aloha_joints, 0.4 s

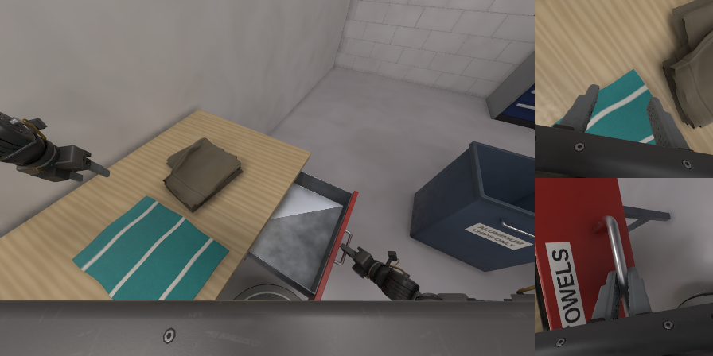R joints 16 63 -98 112 42 -19 -67, 340 -305 692, 71 36 -60, -34 -57 -75, 12. L joints 133 77 -125 121 -80 -5 -34, 448 507 1019, 33 8 -94, 23 -97 0, 61. Torso joints 729. Base. Head 0 52. Camera 126 0 1418, 62 0 -79, 0 -100 0
[2.318, 1.339, -2.175, 2.120, -1.400, -0.087, -0.596, 0.55, 0.277, 1.100, -1.707, 1.963, 0.727, -0.327, -1.173, 0.11, 0.729, 0.000, 0.000, 0.000, 0.002, 0.907]

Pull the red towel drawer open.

[2.319, 1.340, -2.174, 2.123, -1.402, -0.087, -0.595, 0.55, 0.263, 1.123, -1.711, 1.963, 0.737, -0.304, -1.169, 0.00, 0.729, 0.000, 0.000, 0.000, 0.001, 0.907]
